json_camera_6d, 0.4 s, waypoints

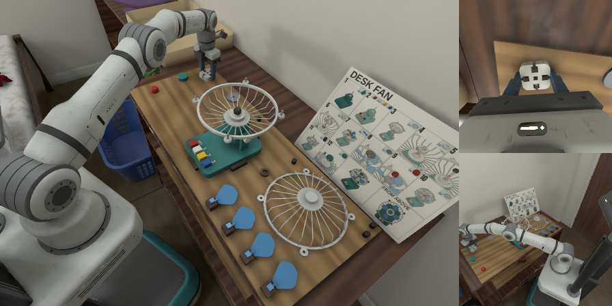R -94 -346 1095, -3 63 78, 72 56 -42, 57. Base. Camera 674, 3 -63 -78
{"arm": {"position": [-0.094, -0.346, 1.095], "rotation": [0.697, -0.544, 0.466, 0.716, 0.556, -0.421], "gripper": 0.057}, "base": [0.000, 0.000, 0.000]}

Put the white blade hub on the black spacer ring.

{"arm": {"position": [-0.092, -0.359, 1.074], "rotation": [0.697, -0.544, 0.466, 0.716, 0.557, -0.421], "gripper": 0.048}, "base": [0.000, 0.000, -0.001]}
